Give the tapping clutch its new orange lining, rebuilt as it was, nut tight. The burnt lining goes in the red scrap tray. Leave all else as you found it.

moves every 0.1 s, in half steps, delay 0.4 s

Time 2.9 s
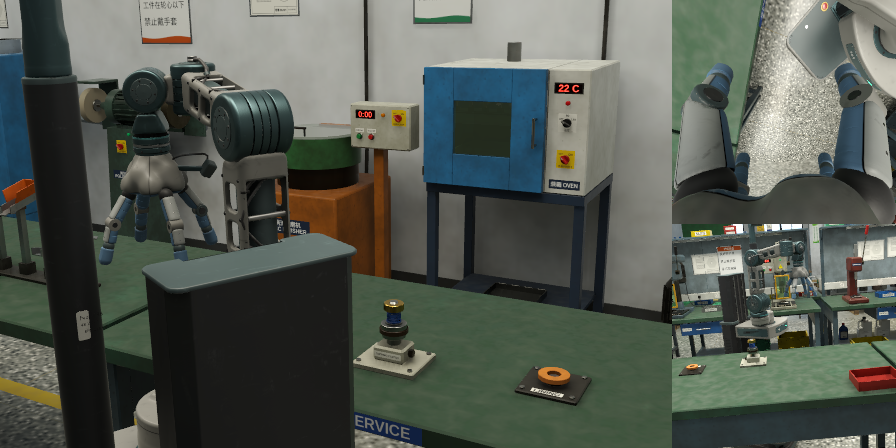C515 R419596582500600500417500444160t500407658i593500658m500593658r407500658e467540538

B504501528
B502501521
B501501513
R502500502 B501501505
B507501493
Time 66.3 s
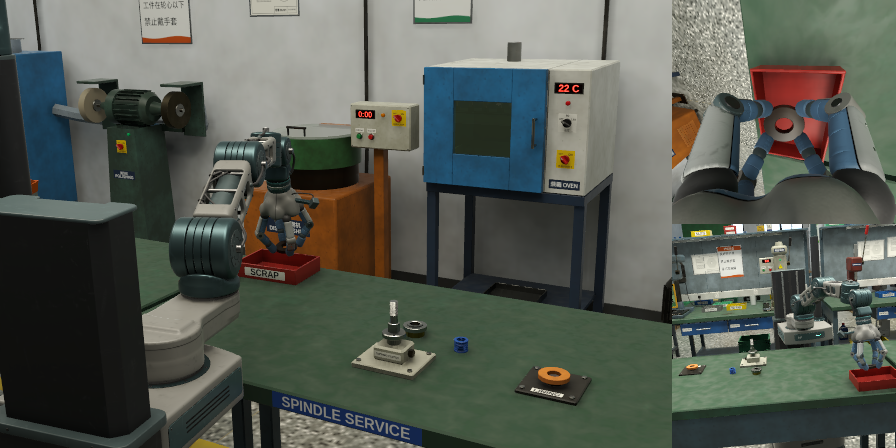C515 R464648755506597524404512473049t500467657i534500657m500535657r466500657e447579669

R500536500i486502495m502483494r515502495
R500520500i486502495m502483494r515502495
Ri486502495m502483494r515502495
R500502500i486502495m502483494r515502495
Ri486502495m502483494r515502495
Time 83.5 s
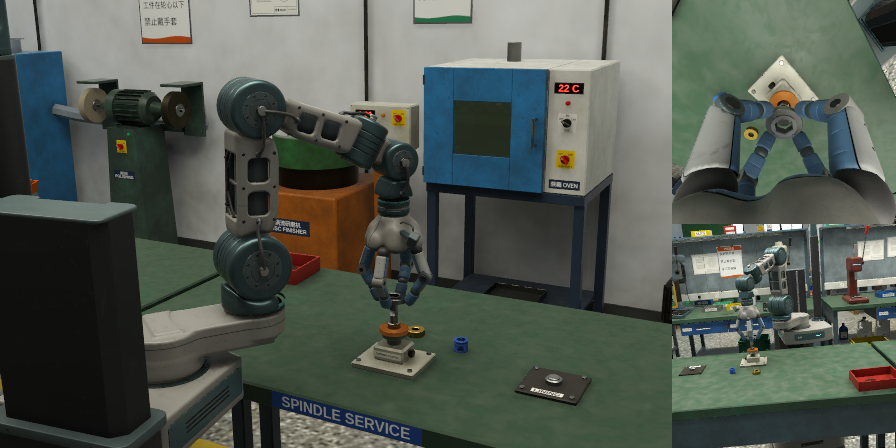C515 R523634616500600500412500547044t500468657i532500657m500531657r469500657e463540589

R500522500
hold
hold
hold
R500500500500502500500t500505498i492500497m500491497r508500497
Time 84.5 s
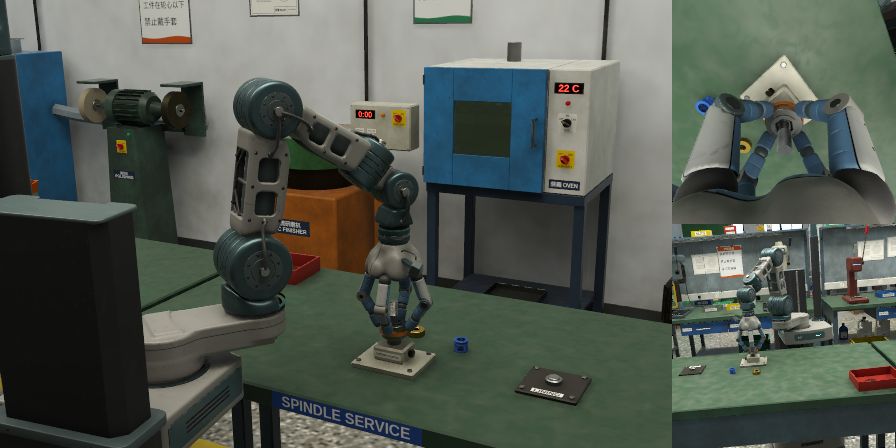C515 R523647616500600500410500543044t500468657i532500657m500531657r469500657e469541591

R498442498t500499500m500502500r497500500
R502432500i501500500
R513432506
R528444512
R556476521t500499501
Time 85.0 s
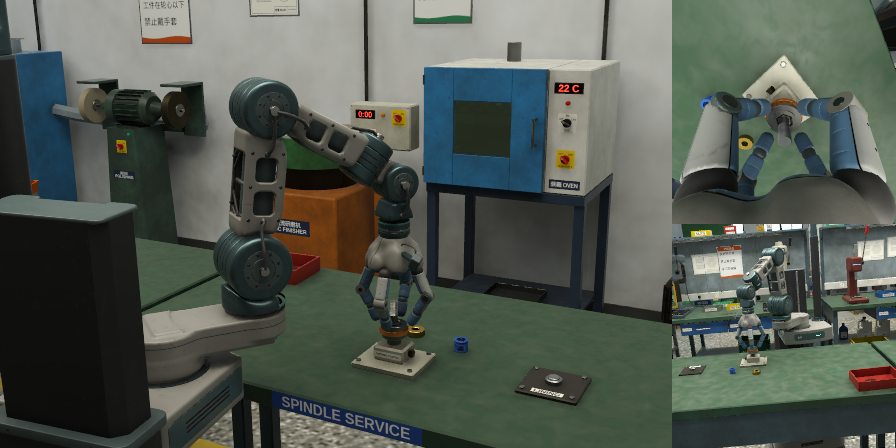C515 R523642616500600500410500543052t500464657i536500657m500536658r465500658e467540590

R580510530
R593532536
R595542535
R586554533
R576566530
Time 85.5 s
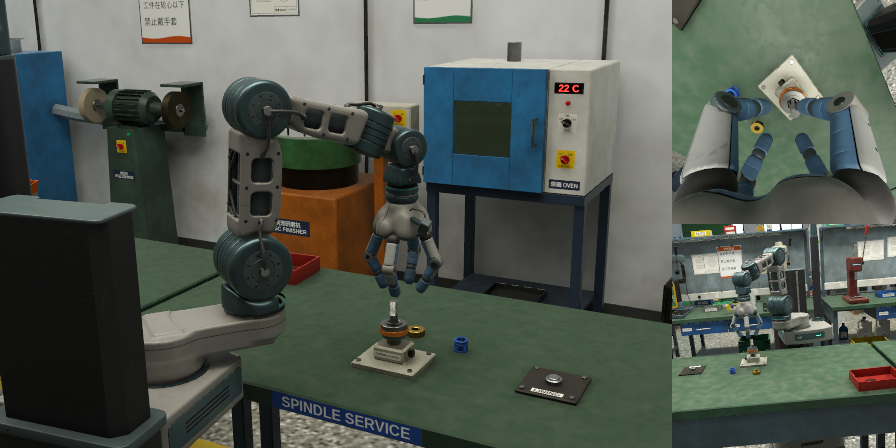C515 R529628618500600500410500543055t500463657i537500657m500537658r463500658e467540590

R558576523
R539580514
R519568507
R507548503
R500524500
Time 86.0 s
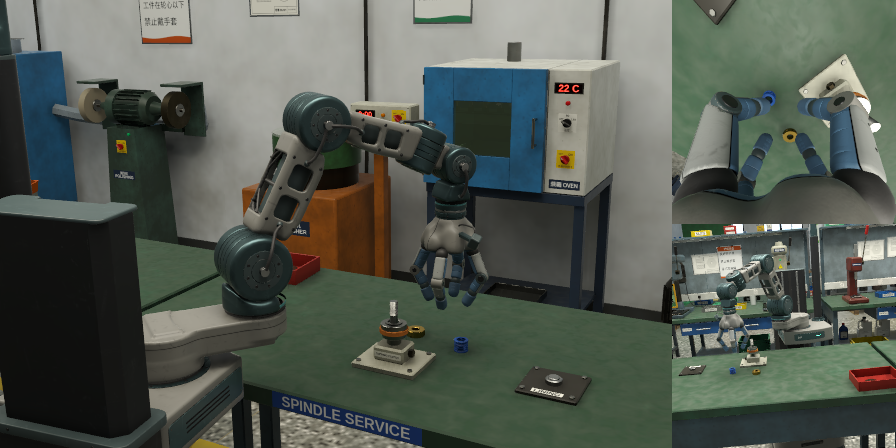C515 R552640627499600500410499543055t500463658i537500657m500537658r463500658e491549600

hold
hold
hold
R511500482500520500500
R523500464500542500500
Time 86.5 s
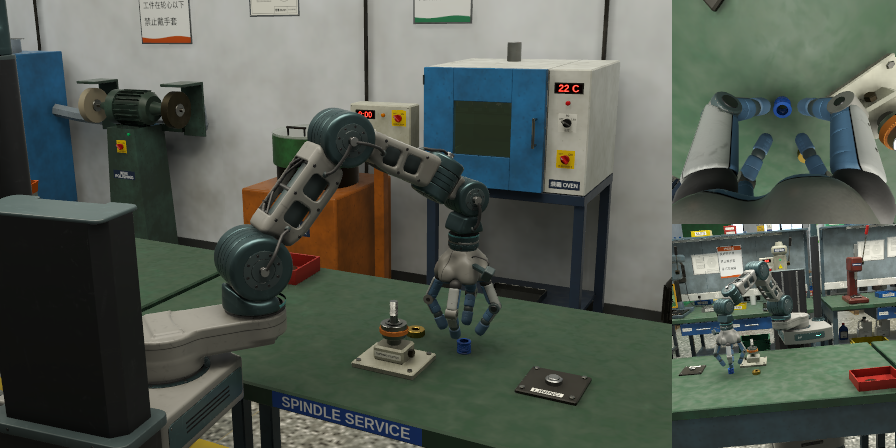C515 R557655629499600500410499543055t500463658i537500657m500537658r463500658e499556603

R528500457500550500500
R523500464500548500500
R513500480500530500500
hold
hold
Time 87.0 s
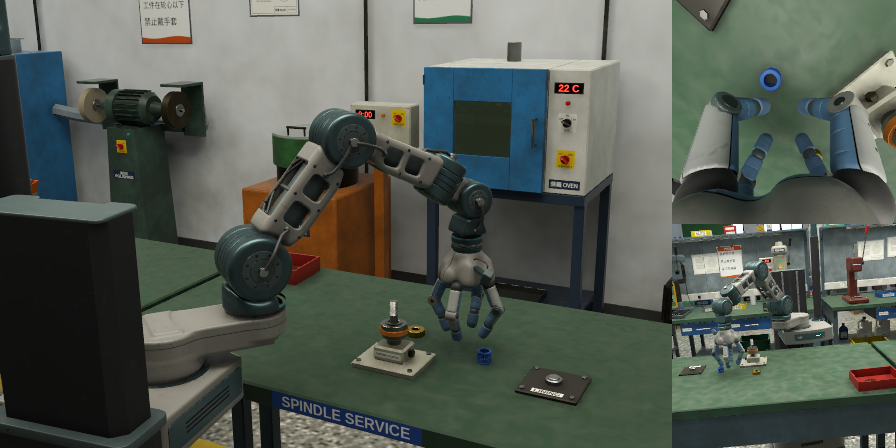C515 R560655625500600500417500556055t500463658i537500657m500537658r463500658e500556602

R500498500
R502498498
R508500487500504500500
R515500477500506500500
R518500473500508500500
R515500477500506500500
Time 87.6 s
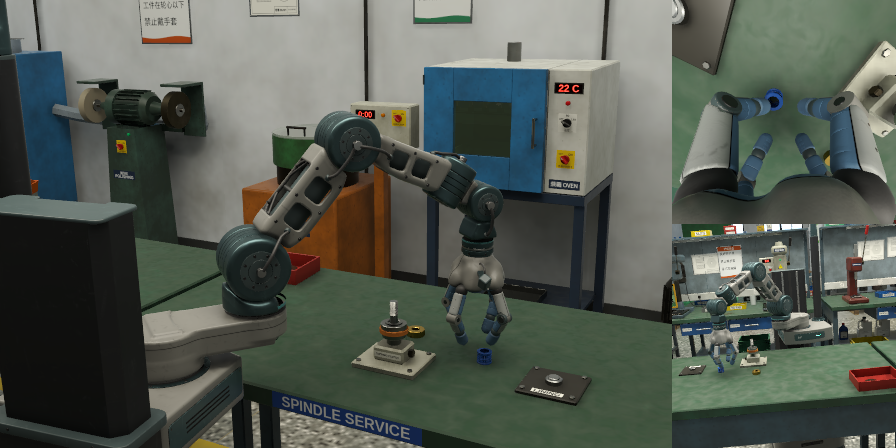C515 R563655620500600500431499573055t500463658i537500657m500537658r463500658e502557600

R508500487
hold
hold
R500500500
R500502500t500506500i496500501m500494500r505500500
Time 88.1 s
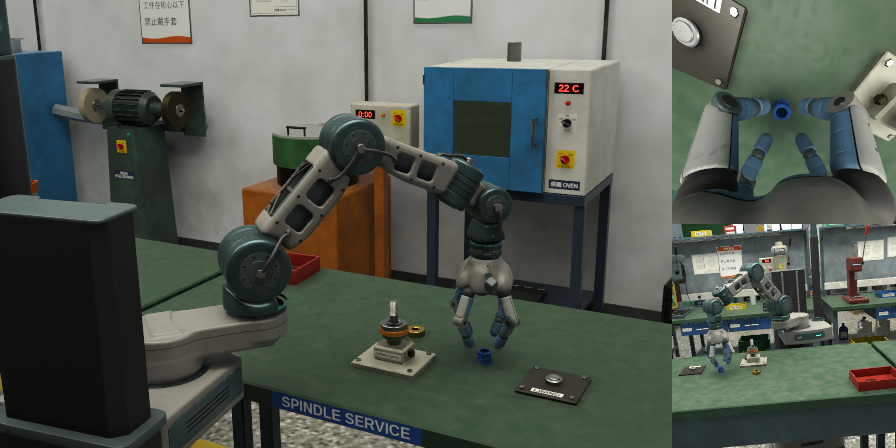C515 R566655615500600501435499576055t500463658i537500657m500537658r463500658e504558597

R500510500
R500520500t500506500i496500501m500494500r505500500
R500526500t500506500i494500500m500494500r505500500
R500526500t500506500i494500500m500494500r505500500
R500524500t500506500i494500500m500494500r505500500
R500520500t500506500i494500500m500494500r505500500
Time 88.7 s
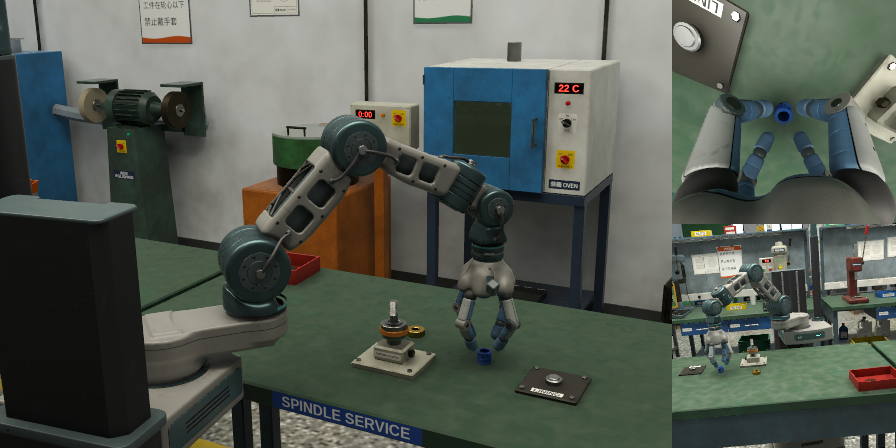C515 R566656614499600500435499576046t500468658i534500658m500532658r467500658e504558597

R500516500t500506500i494500500m500494500r505500500
R500510500t500506500i494500500m500494500r505500500
Rt500501500i494500500m500499500r505500500
Rt500500499i494500500r505500500
Rt500504499i498500499m500496499r501500500
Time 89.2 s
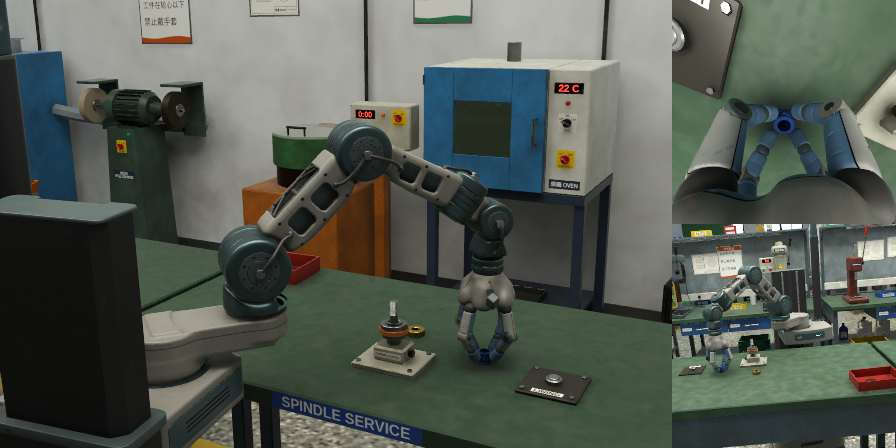C515 R567662614499600500435499576028t500477658i526500658m500524658r474500658e507560598

Rt500508497i493500496m500490496r506500497
Rt500511496i487500493m500484493r512500494
Rt500512494i483500491m500481491r516500492
Ri484500492
hold
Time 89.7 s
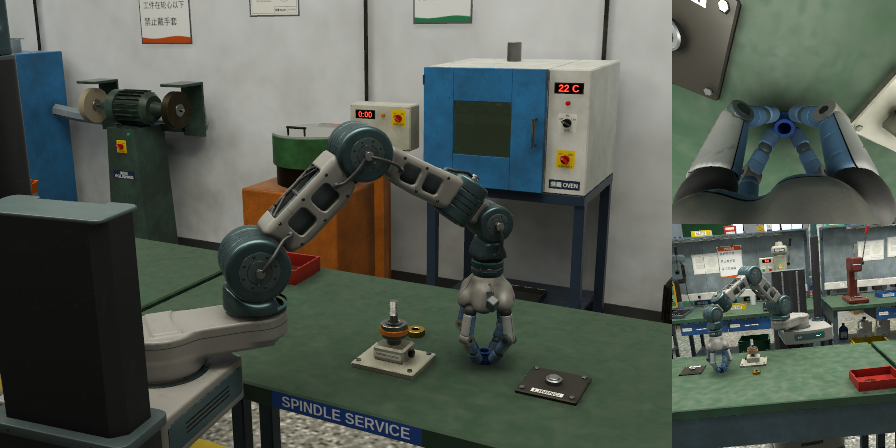C515 R567663614500600500435499576025t500479658i522500659m500523659r477500658e507561598

R500496500
R500482500
R500460500
R498434500
R494412499
